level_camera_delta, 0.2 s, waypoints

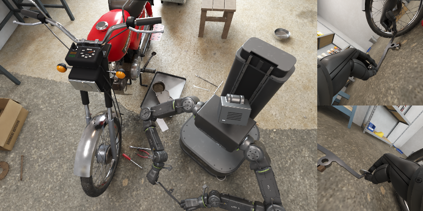R -123 1345 168, 4 97 -25, -63 -17 -76, 0, tips 13 33 104, 14 44 105, 5 38 53, -8 36 47, -18 36 43. L 47 1334 38, -47 86 -20, 87 49 6, 1, tips 14 -30 104, 25 -45 105, 5 -43 105, -8 -36 47, -18 -35 42. Base. Camera 1551, -7 88 47, 100 7 0

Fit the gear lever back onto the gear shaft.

R495465502485499512501t507520491i504482491m500500500r500500500l500500500 L497465505486499511499t505479491i491514493m500501498r500501500l500501500 B500500500
